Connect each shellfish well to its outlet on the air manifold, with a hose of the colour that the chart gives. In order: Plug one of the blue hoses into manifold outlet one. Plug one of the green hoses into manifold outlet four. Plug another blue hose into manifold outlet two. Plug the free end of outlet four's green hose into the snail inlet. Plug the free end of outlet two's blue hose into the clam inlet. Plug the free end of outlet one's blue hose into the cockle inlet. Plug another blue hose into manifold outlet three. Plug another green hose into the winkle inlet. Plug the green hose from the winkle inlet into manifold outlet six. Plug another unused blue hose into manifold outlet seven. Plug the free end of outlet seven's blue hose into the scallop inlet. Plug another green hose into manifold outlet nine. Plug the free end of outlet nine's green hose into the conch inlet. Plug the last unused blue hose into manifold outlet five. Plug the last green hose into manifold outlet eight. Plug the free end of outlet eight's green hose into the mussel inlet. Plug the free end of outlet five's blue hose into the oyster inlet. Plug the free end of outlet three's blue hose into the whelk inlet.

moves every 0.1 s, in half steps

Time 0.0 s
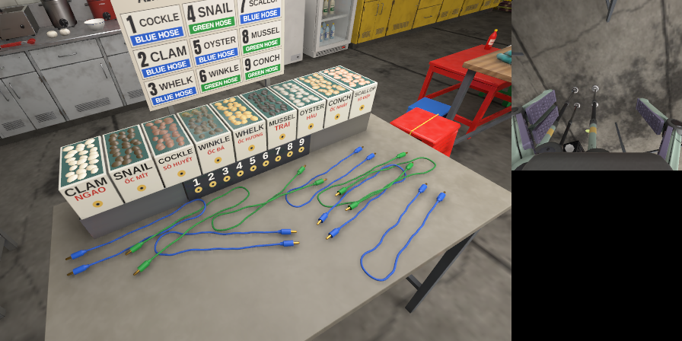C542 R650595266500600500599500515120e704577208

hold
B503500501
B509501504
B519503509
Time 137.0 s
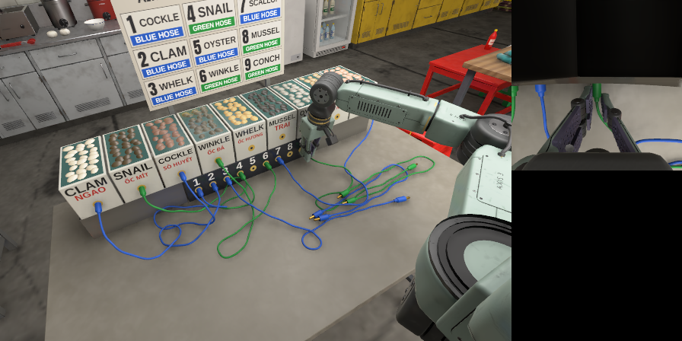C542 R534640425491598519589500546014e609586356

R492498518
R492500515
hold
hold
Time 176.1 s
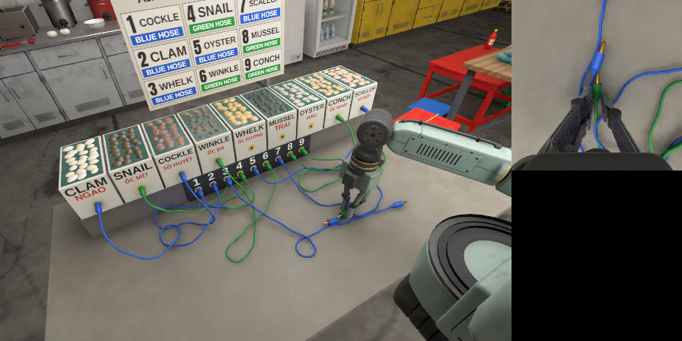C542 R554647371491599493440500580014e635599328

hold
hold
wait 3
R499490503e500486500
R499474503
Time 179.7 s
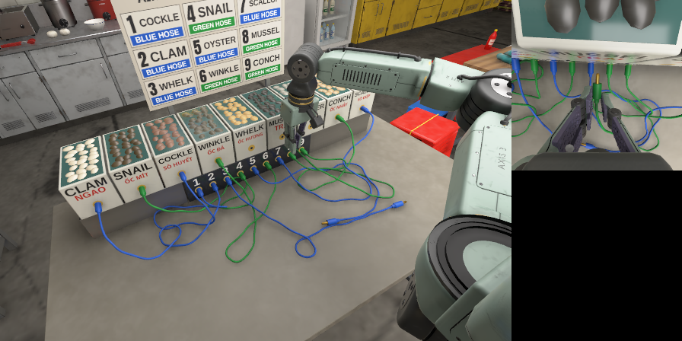C542 R520620411494599511586500550014e601565357

hold
R494502510500502500500
R486502521
R485500524502502499500
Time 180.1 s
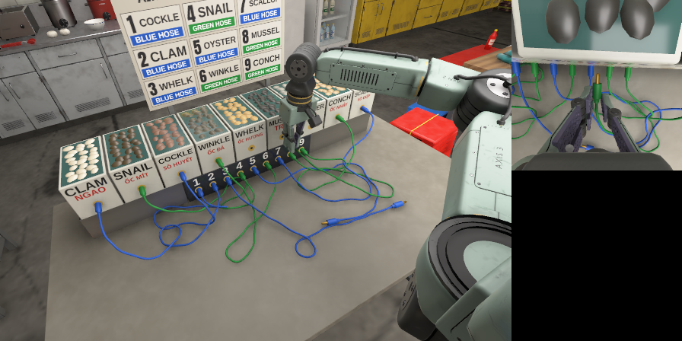C542 R519620413494599511587500550014e599565358

R489500522
R490498519
R490500519501500502500
R490500519
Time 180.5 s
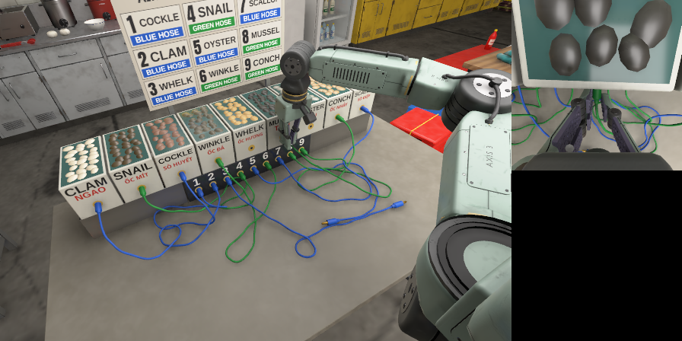C542 R516620417494599511587500549014e595566360

R492500518
R492500515
hold
hold
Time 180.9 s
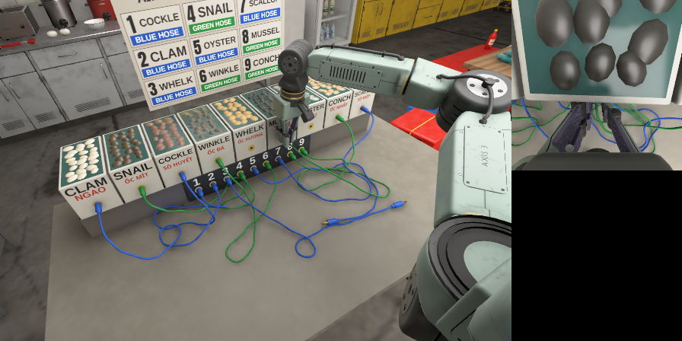C542 R516620418494599511587500549014e594567361

R498500501e504492495
R502500495
hold
hold
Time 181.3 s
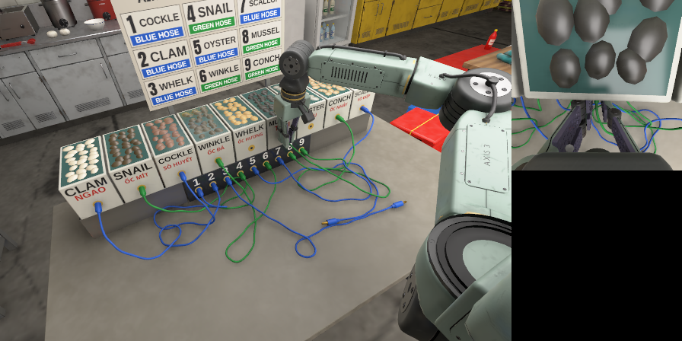C542 R516620418493599512587500549014e595566360

hold
R502498495499500498515
hold
hold
R502500495498498501500
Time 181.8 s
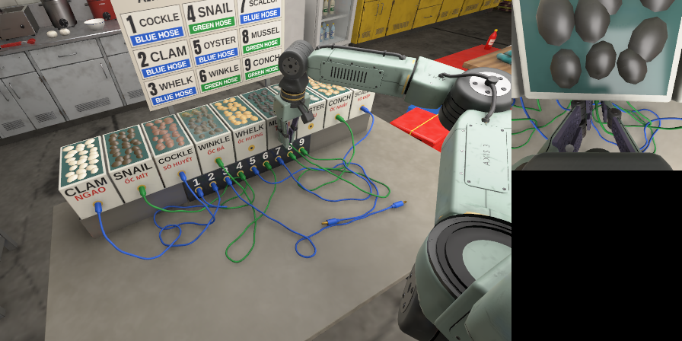C542 R516620418494599512587499549014e594565360

hold
hold
R501500502
hold
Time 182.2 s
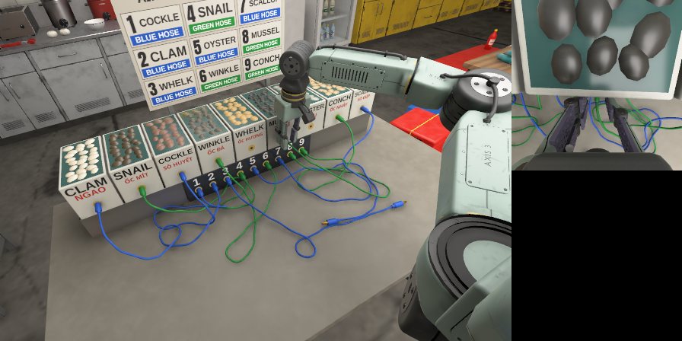C542 R516620418493599512587500549029e595566360

R505492493
R511478478
R522468456500492500500
R535468429500478500500e555484462
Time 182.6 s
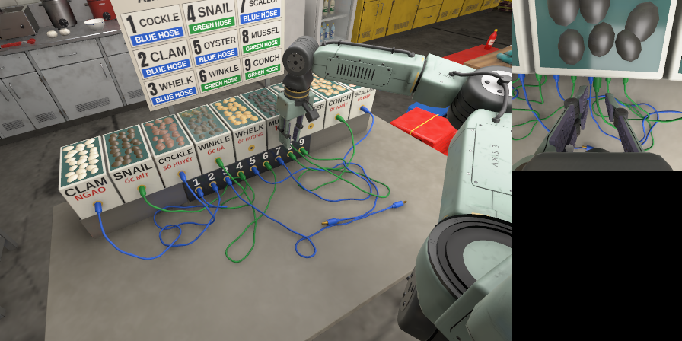C542 R518616413493599512586500551029e598564358

R547486409499458498500e573496450
R554512397497440499500e581520448
R555534391497426499500e585542446
R558546388496418497500e581552443
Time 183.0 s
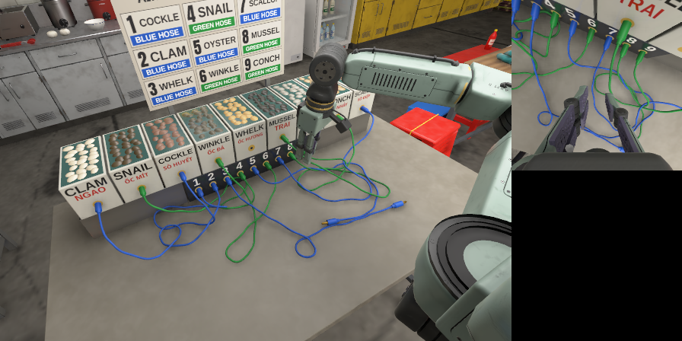C542 R529617393490599509560499580029e615567347

R557548390496418497500e574558443
R555548394496420497500e567562442
R550550403498426496500e559558444
R543550418499438498500e545550449
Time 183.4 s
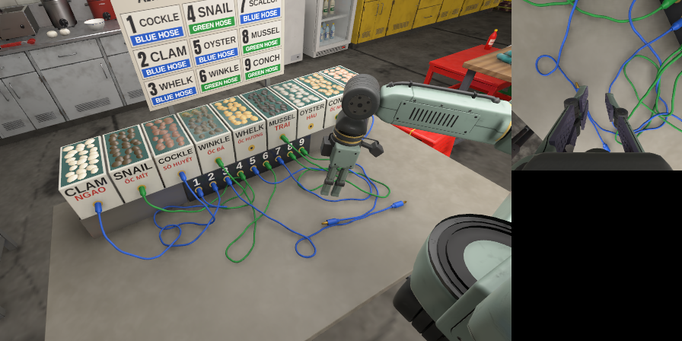C542 R541627371489599502508499600029e629579334

R529550439497454499500
R516546466497474499500
R506534486
hold
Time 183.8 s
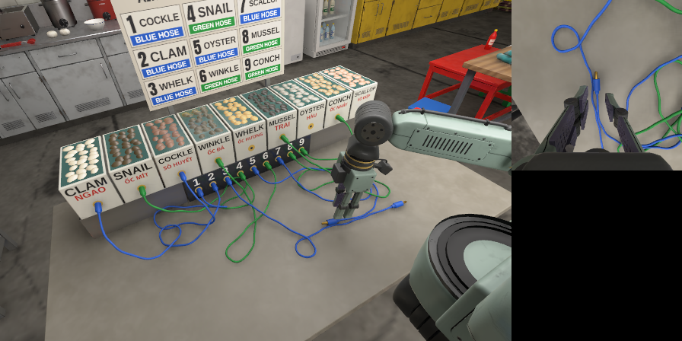C542 R545636363489599499486499599029e634586328

hold
R500500500
hold
R501508502501496497489
R499522503500492491500
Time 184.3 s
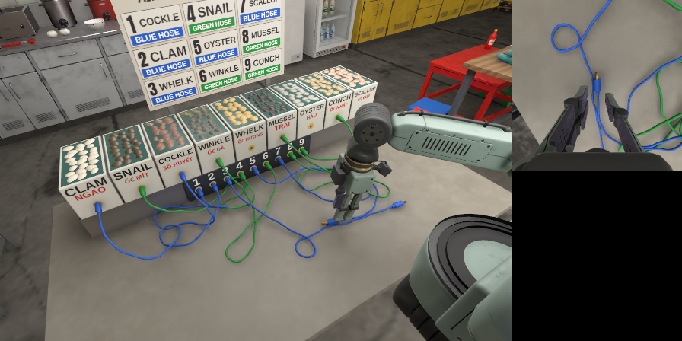C542 R545637363490599499485499599029e634587329

R497534504501492488500
R497538504502494490500
R500534500502496495500
R500528500e497504504
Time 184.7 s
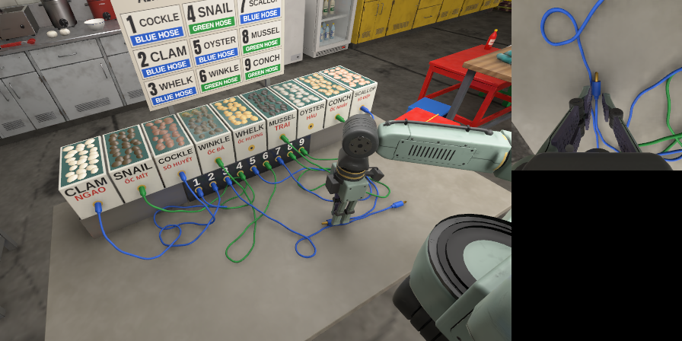C542 R545645363497600499480500598018e632588333

R500520500
hold
hold
R500504500500500500482
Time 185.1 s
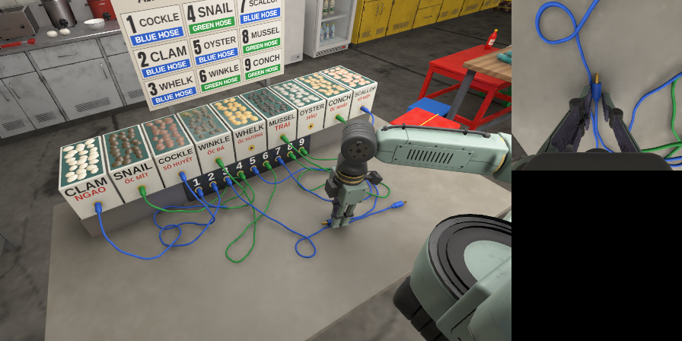C542 R545647363497600499480500598018e632588333

hold
hold
hold
hold
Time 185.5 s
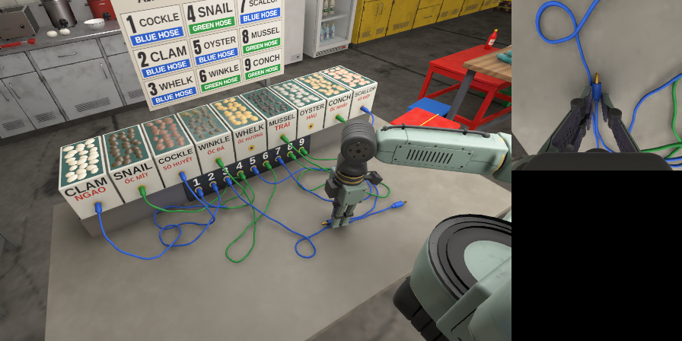C542 R545647363497600499480500598014e631588333

hold
hold
hold
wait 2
R499488503
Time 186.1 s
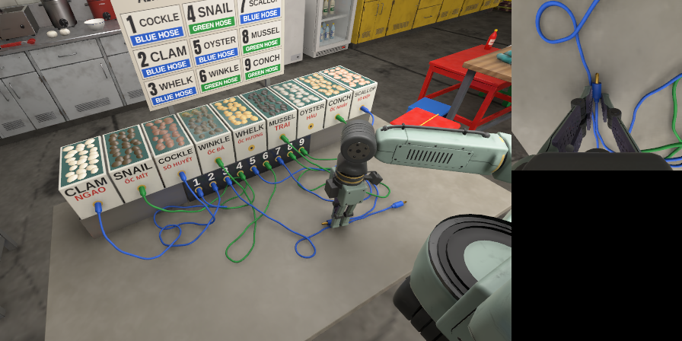C542 R545647363497600499480500598014e631588333

R499474503
R501458502
R500450500
R500454500
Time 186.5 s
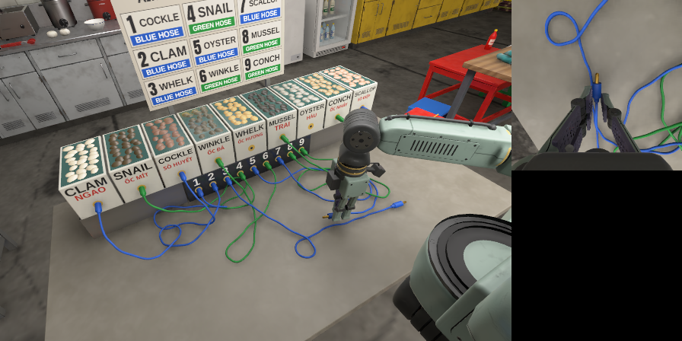C542 R545639363497600500480500598014e631585333

R500466500
R500484500
hold
hold
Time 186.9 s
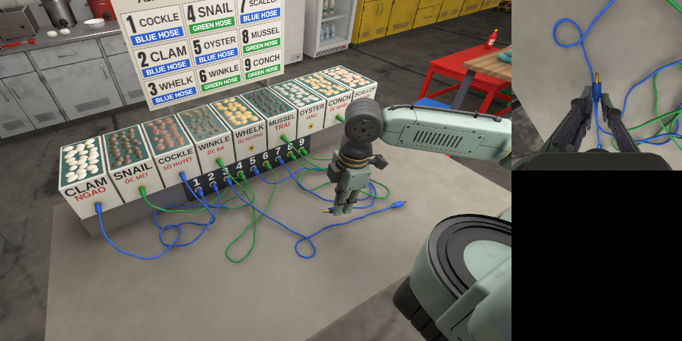C542 R545635363497600499480500598014e631583333

R500482504500502500500e499482498
R501464511500508500500
R504456537500526500500
R507456564498548501500
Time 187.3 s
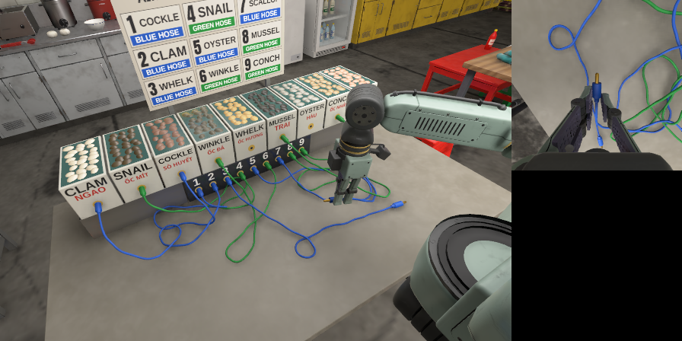C542 R545627368497600500493500600014e630578333

R508462588499566503500
R510470599501574502500e478464518
R512476603503578501500e475462520
R511476605503580501500e470466525
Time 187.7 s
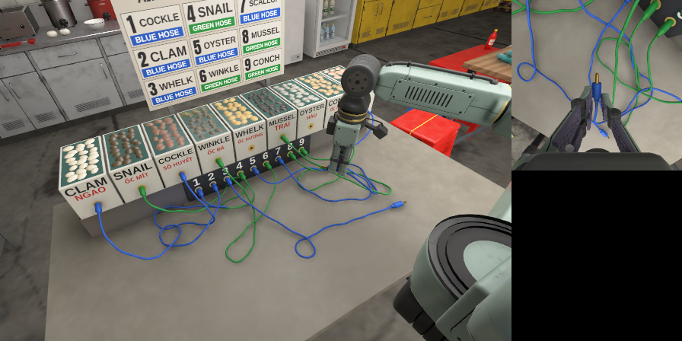C542 R547621389495600501545501589014e625571338

R511478601503576501500e468474529
R507482598504570500500e465476532
R502488589504558500500e463482533
R497494583504546500500e461488534
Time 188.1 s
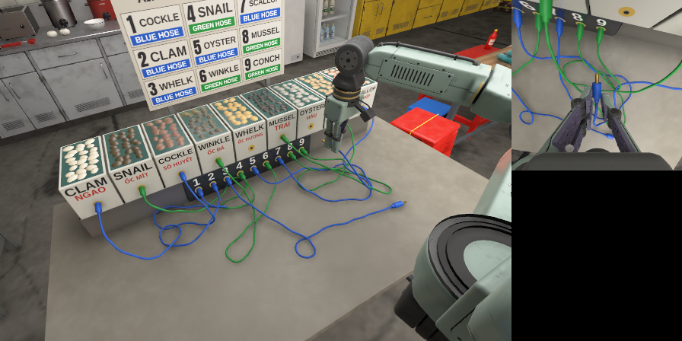C542 R548617409496600504581501559014e618567344

R489502576503532501500e459498538
R482510568503520501500e458504540
R479514554502510499500
R482512539502504499500
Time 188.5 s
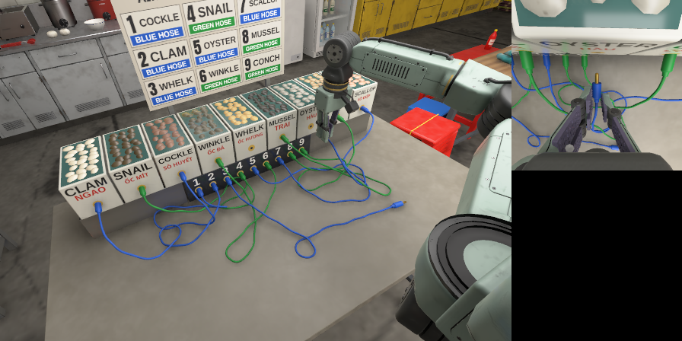C542 R544619422497600505588501547014e609567352

R492508518
hold
hold
hold
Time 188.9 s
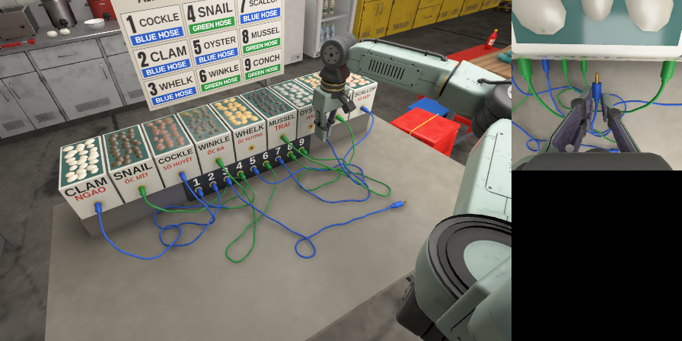C542 R544620423497600506588500547014e607568354

R492498511
R485498524502502499500
R485500526
R487500523
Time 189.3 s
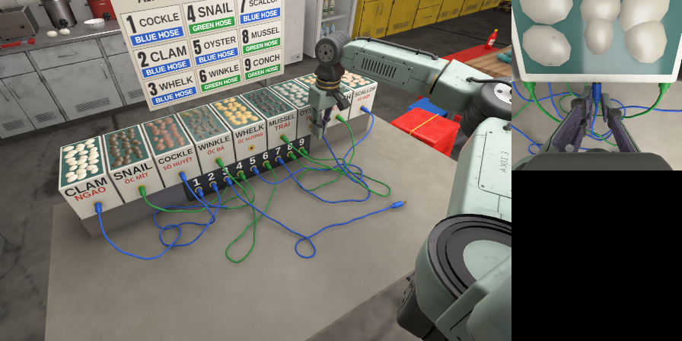C542 R541620427497600506589500547014e604568356

R490500519
R490500519
R488500520
R490500519e484496508
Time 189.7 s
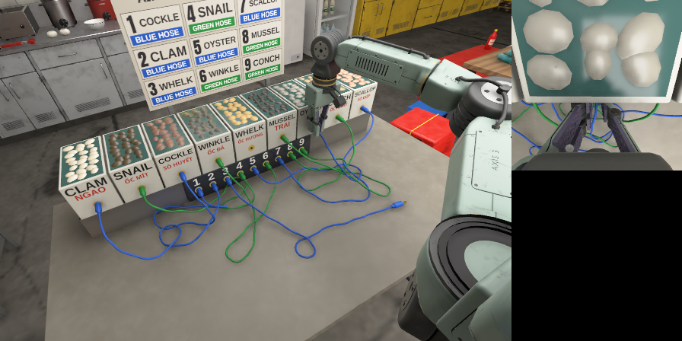C542 R540620430498600505589499546014e600569359

R491500516
hold
hold
R497500504
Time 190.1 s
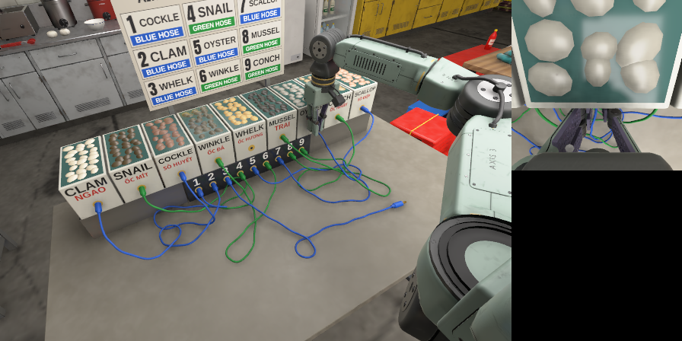C542 R539619431498600505588499547014e598568359

R501500497
hold
hold
hold
hold
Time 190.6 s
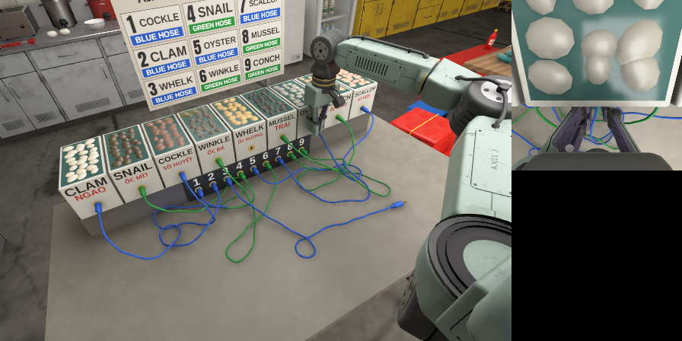C542 R539620431497600506589499546014e600568359

R499500498501500502515
hold
hold
R502500499
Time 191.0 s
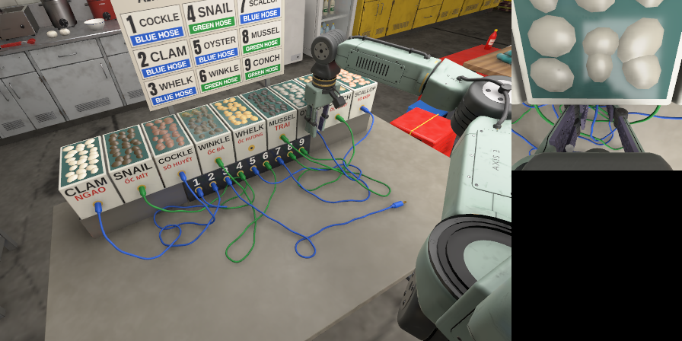C542 R539620430497600507589500546029e600568358

hold
hold
R503492494
R510478481
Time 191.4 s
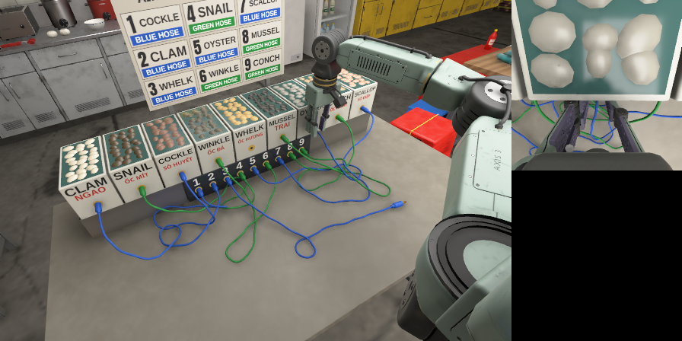C542 R540619429497600507589500547029e601568358

R524468460500508500500
R541466437500524500500e552468452
R557480420500546500500e568466432
R569502409500570500500
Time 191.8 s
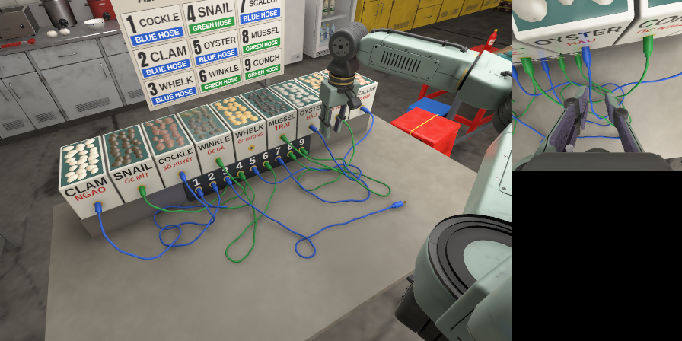C542 R549613416499600509597499525029e611563349

R576524405498588501500e582506420
R579536406501596502500e578514417
R580540408501598502500e568502411
R580540408500596500500
